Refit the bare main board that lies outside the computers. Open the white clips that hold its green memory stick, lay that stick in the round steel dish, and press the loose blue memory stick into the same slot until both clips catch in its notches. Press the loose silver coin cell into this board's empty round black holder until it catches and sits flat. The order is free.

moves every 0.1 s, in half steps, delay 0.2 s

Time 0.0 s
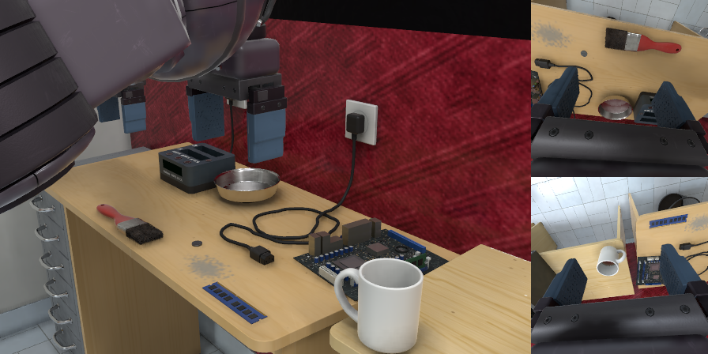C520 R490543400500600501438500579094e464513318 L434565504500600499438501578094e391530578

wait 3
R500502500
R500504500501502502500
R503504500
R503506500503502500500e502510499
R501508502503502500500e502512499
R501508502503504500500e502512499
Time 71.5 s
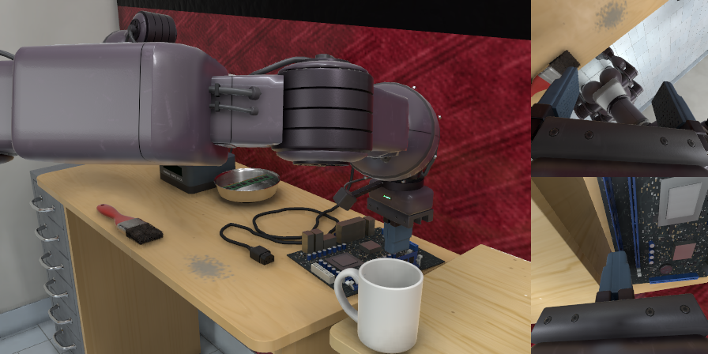C520 R552607464500600501449499586000e513533391 L455565502517584448503447415094e390573569

R427508458
R429508461
R437512465500502500500
R450520471
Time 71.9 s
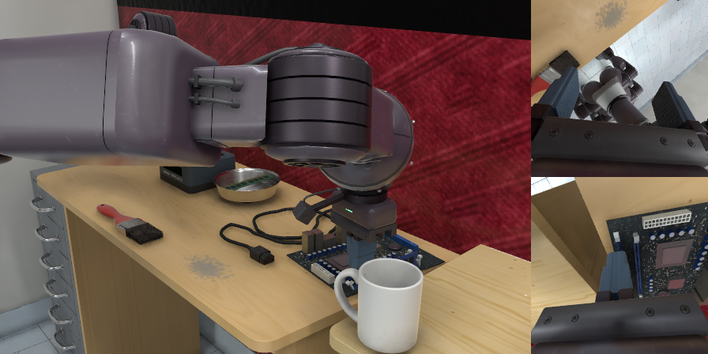C520 R534608454500600501449499586000e511529379 L455566502517584448503447415094e390573569

R472534484
R489544496e505512509
R502540503
R506530505
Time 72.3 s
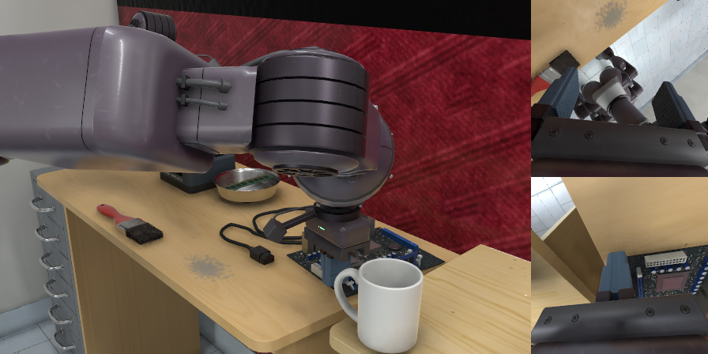C520 R525614449500600501450499587000e509528372 L455565502517584448503447415094e390573569

R505524504
R503524500500500503500
R502522499495500509500
R502522499489500519500
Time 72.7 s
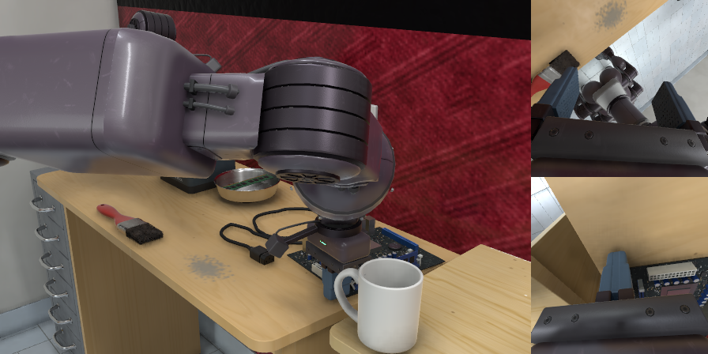C520 R526619449500600502450499587000e510531375 L455565502517584448503447415094e390573569

R502524499484500525500
R502524499484500528500
R502526499485498527500
R502528499487498525500
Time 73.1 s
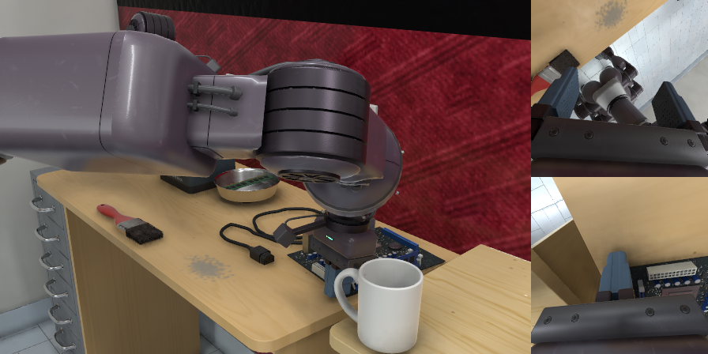C520 R526618450490599496450499587000e511532378 L455566502517584448503447415094e390573569

R502528499487500525500
R502530499486500524500
R502530499487500523500e507522538
R503506500498500501510 L506504501
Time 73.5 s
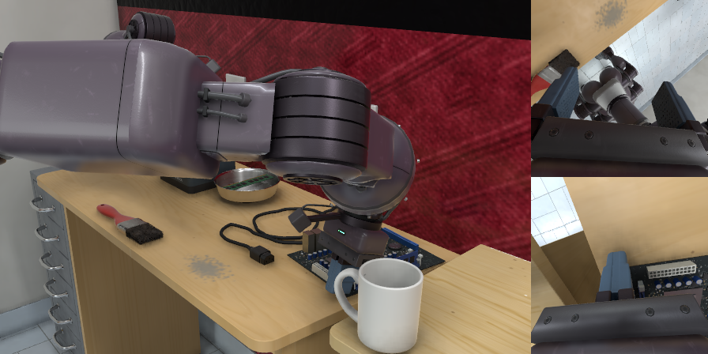C520 R526617450473595486450498587000e512535384 L455566501517584448503447415094e390573569

R503506500498500501505
hold
R502506499
hold
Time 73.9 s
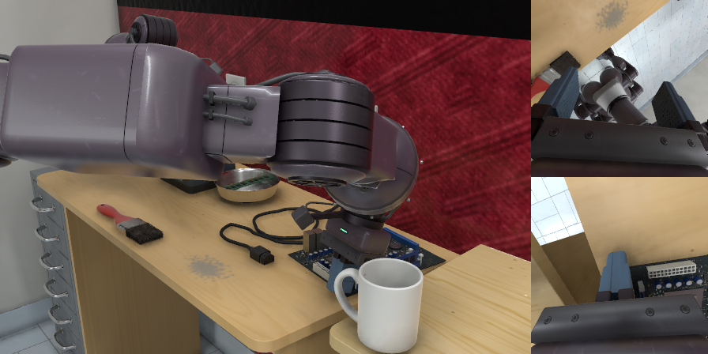C520 R526617450471594485451499587000e512535385 L456567502516584448503447415094e390574569

L501502502
hold
R499504498500500500522
R499500498504498492500
R498490497506498485500
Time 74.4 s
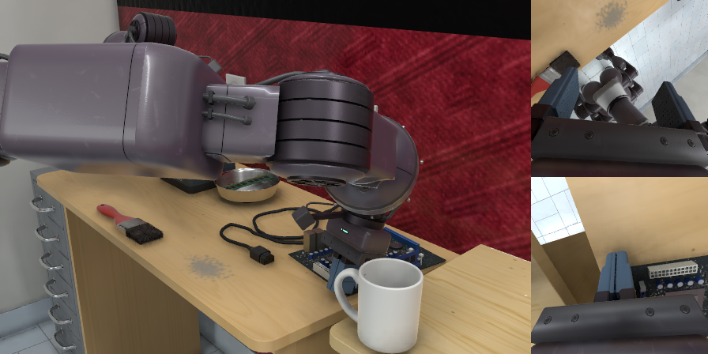C520 R526617450471594485451499587000e512535385 L455566502517584448503447415094e390573569

R502470499508500484500
R508454504508500484500
R525460513511500481500
R541472524513500477500
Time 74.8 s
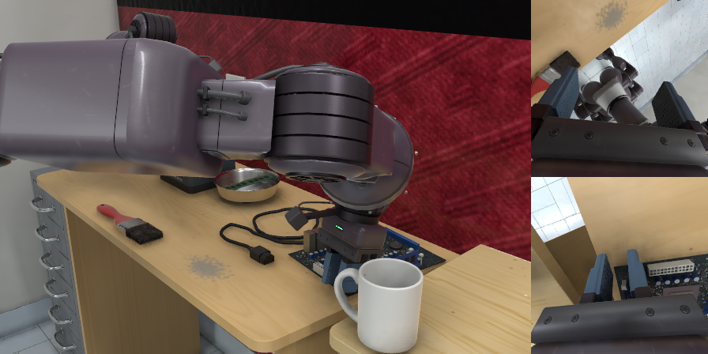C520 R527614450480597489450500587022e511532381 L456566502517584448503447415094e390573569

R546488527511500479500
R545498526511500481500e502498509
R529504515507500489500e502498509
hold
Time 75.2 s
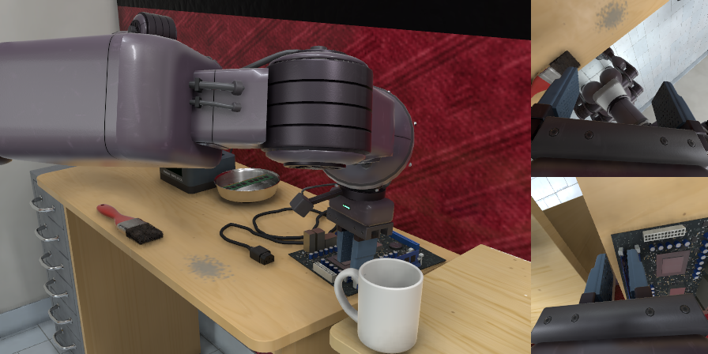C520 R534607454495600497450500587022e511529379 L456566502517584448503447415094e390573569

hold
L500502500
hold
hold
hold
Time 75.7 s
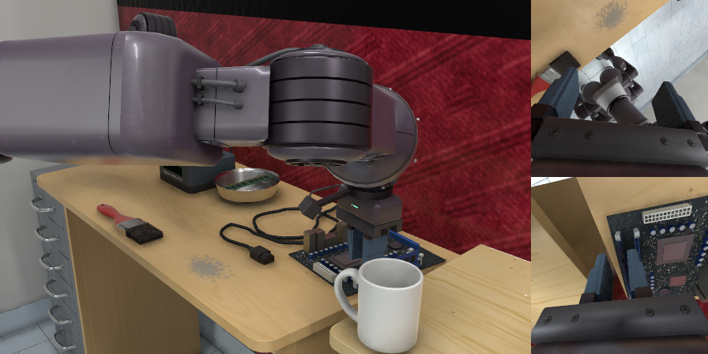C520 R538607456500600500450499587022e511529380 L455566502517584448503447415094e390573569

R499504498
hold
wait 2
R496476498
R488448497500500500540
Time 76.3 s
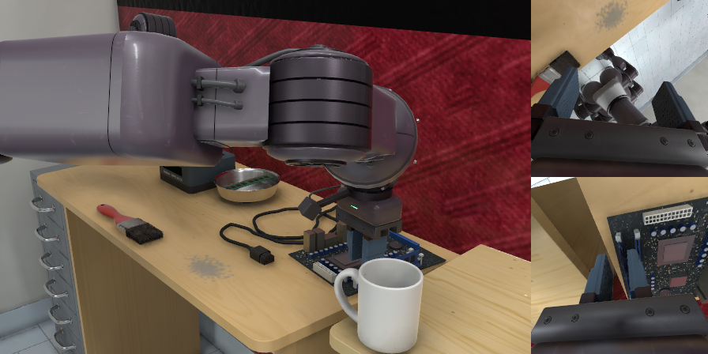C520 R538607456499600500450499587022e511529380 L455566502517584448503447415094e390573569

R465430497502500499540
R441432495500500500540
R422442497500500500540
R414452500500500500540
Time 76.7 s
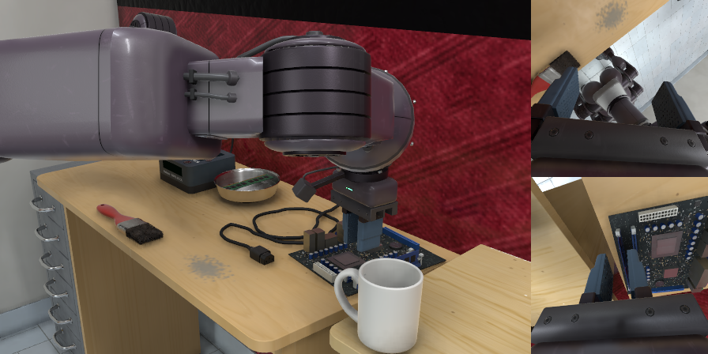C520 R534598455500600501450499587023e510525376 L455566502517584448503447415094e390573569

R423462499498500501540
R443472498498500501528
R469486499e496484495
R490496500e498490501
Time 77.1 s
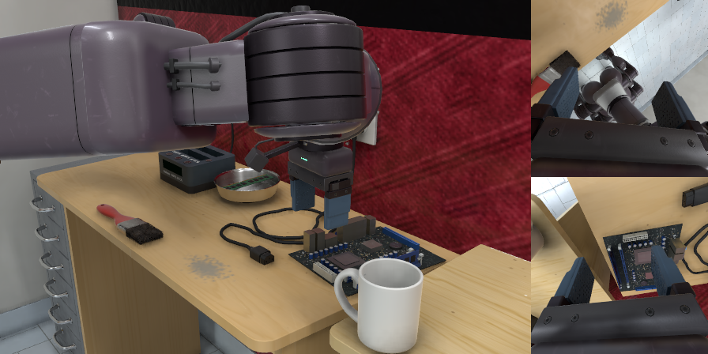C520 R517587454500600501450500587081e507520371 L455566502517584448503447415094e390573569

hold
hold
hold
hold
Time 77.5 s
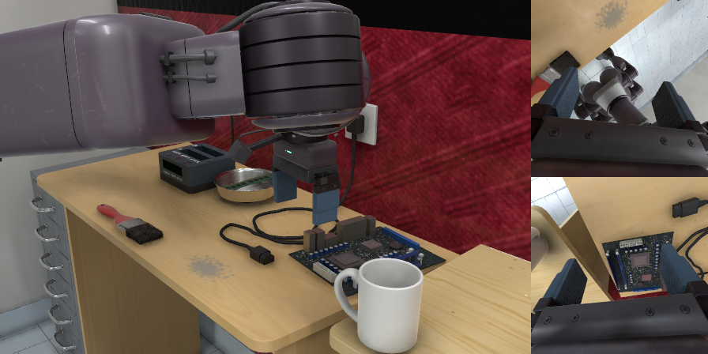C520 R513585454500600500450500587094e507518371 L455566502517584448503447415094e390573569

hold
R500498503
hold
hold
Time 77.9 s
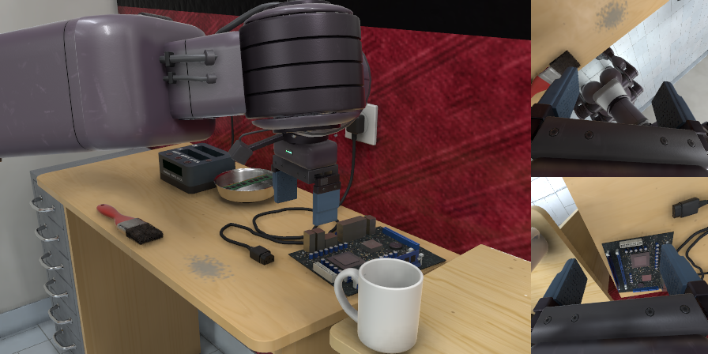C520 R513585454500600500450500587094e507518371 L455566502517584448503447415094e390573569

hold
hold
hold
hold
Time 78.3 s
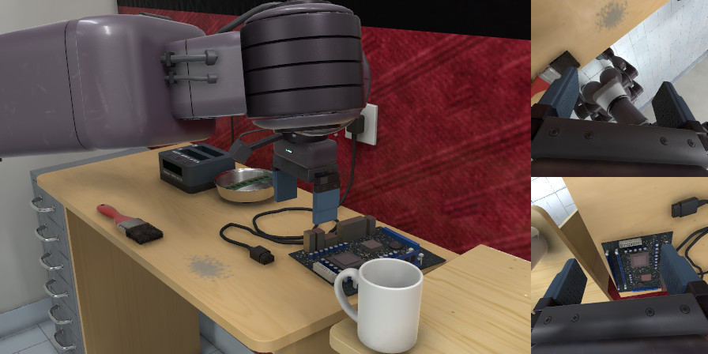C520 R513585455500600500450500587094e507518371 L455566502517584448503447415094e390573569

hold
hold
hold
hold
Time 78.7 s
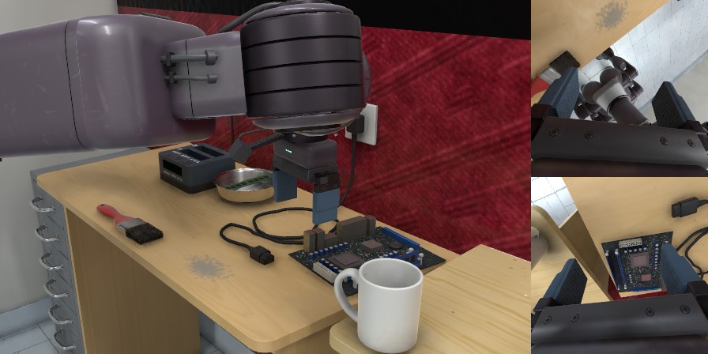C520 R513585455500600500450500586094e507518371 L455566502517584448503447415094e390573569

done
